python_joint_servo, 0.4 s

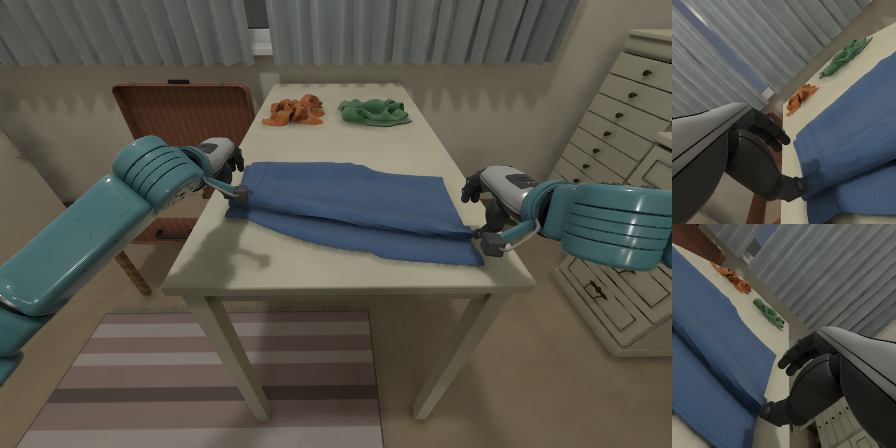R joints 122 69 -103 134 29 -70 84, 603 -271 853, 42 -4 -91, 90 -7 43, 51, tips 15 14 124, 21 80 125, 4 80 125. L joints 80 28 -48 97 18 -69 45, 752 151 849, 46 -3 -89, -88 7 -46, 50, tips 15 -14 125, 21 -80 125, 4 -80 126. Torso joints 93. Base. Head -5 41. Camera 258 -7 1149, 75 -7 -65, -9 -100 0
right.servo_j([2.123, 1.196, -1.790, 2.340, 0.509, -1.221, 1.467])
right.gripper.move(0.051)
right.move_thumb(0.015, 0.014, 0.124)
right.move_index(0.021, 0.080, 0.125)
right.move_middle(0.004, 0.080, 0.125)
left.servo_j([1.395, 0.495, -0.843, 1.689, 0.306, -1.206, 0.792])
left.gripper.move(0.050)
left.move_thumb(0.015, -0.014, 0.125)
left.move_index(0.021, -0.080, 0.125)
left.move_middle(0.004, -0.080, 0.126)
torso.move(0.093)
base.move(0.000, 0.000, 0.000)
head.move(-0.088, 0.714)

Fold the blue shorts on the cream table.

right.servo_j([2.232, 1.023, -1.765, 2.114, 0.917, -1.243, 1.305])
right.gripper.move(0.065)
right.move_thumb(0.015, 0.007, 0.124)
right.move_index(0.021, 0.086, 0.125)
right.move_middle(0.004, 0.087, 0.125)
left.servo_j([1.565, 0.355, -0.847, 1.461, 0.516, -1.387, 0.668])
left.gripper.move(0.063)
left.move_thumb(0.015, -0.008, 0.125)
left.move_index(0.021, -0.086, 0.125)
left.move_middle(0.004, -0.086, 0.126)
